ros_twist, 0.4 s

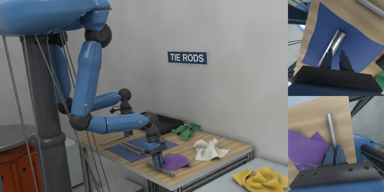R 265 -309 881, 0 -18 -98, -100 3 0, 12. L 345 42 942, 0 0 -100, 96 30 0, 25. Base. Camera -632 -1452 1544, 58 78 -22, 79 -61 -9

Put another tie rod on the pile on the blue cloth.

right_twist: {linear: {x: 0.013, y: 0.059, z: 0.146}, angular: {x: 0.00, y: 0.00, z: 0.00}}
right_gripper: {position: 0.000}
left_twist: {linear: {x: 0.002, y: 0.087, z: 0.001}, angular: {x: 0.01, y: 0.00, z: 0.69}}
left_gripper: {position: 0.028}
cmd_vel: {linear: {x: 0.000, y: 0.000}, angular: {z: 0.000}}
